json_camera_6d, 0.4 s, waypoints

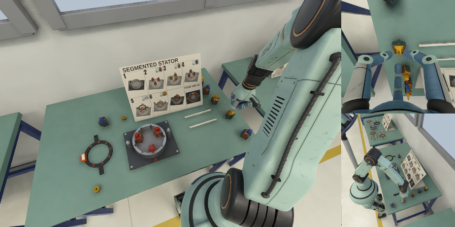R 340 -38 738, 1 56 83, -97 -20 14, 30, tips 0 -23 146, 20 12 146, -20 11 146. Base. Camera 698, 0 -56 -83
{"arm": {"position": [0.340, -0.038, 0.738], "rotation": [-0.244, 0.805, -0.541, -0.970, -0.199, 0.142], "gripper": 0.030, "thumb": [0.000, -0.023, 0.146], "index": [0.020, 0.012, 0.146], "middle": [-0.020, 0.011, 0.146]}, "base": [0.000, 0.000, 0.000]}

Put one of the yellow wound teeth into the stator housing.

{"arm": {"position": [0.339, -0.016, 0.767], "rotation": [-0.251, 0.803, -0.541, -0.968, -0.204, 0.146], "gripper": 0.030, "thumb": [0.000, -0.024, 0.146], "index": [0.020, 0.012, 0.147], "middle": [-0.020, 0.011, 0.146]}, "base": [0.000, 0.000, 0.000]}
